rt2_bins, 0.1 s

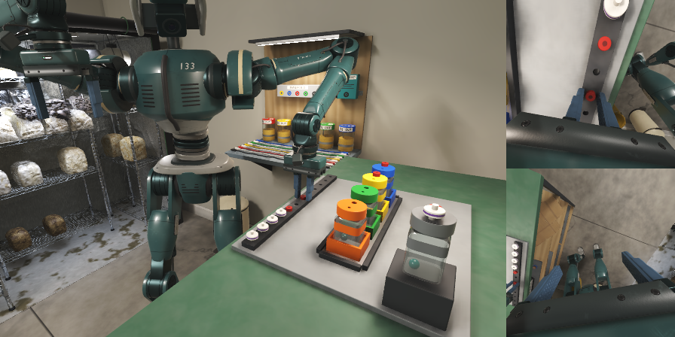R 398 -124 316, 0 0 -100, 0 -100 0, 110. L 220 393 36, 1 -1 -100, -55 -84 0, 25. Base. Camera 973 294 390, -94 -6 -34, -5 100 -3

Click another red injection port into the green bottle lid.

0 128 128 128 128 128 128 0 128 128 128 128 128 128 235 128 128 128
